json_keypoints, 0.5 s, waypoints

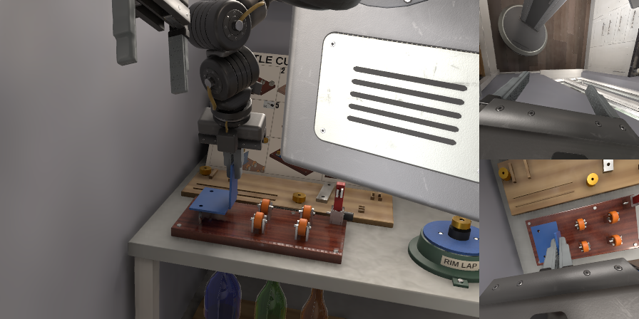R 502 -264 977, 13 -31 -94, -91 -41 1, 3. L 392 44 1223, -42 34 -84, -19 88 45, 110. Camera -73 497 1358, 56 -75 -35, -79 -61 5
{"right": {"points": [486.0, -227.2, 1090.4, 512.5, -259.2, 977.2, 491.1, -268.8, 977.3]}, "left": {"points": [442.2, 3.2, 1323.9, 380.3, 101.0, 1251.6, 404.6, -12.8, 1193.7]}}

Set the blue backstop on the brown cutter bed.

{"right": {"points": [485.1, -225.0, 1090.3, 510.3, -257.5, 977.1, 491.8, -265.9, 977.2]}, "left": {"points": [442.3, 4.7, 1323.6, 380.3, 102.4, 1251.3, 404.7, -11.5, 1193.5]}}
